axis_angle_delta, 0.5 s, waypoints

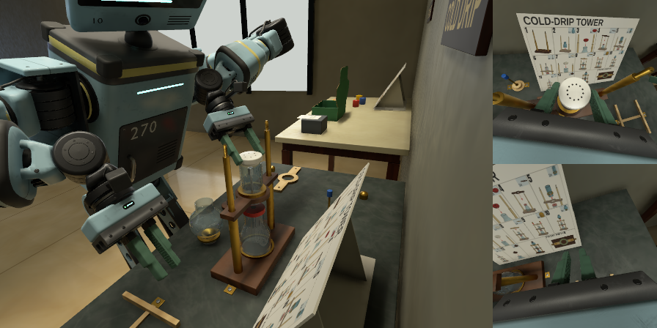R 472 -344 221, 64 1 -77, 0 -100 -1, 18. L 453 -44 290, 66 -25 -70, -35 -94 0, 56. Base. Camera 760 -548 519, -49 78 -39, 86 50 -7

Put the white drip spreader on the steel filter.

right position: 0.0 0.0 0.0
left position: 0.0 -0.1 -0.3; gripper: 4.7
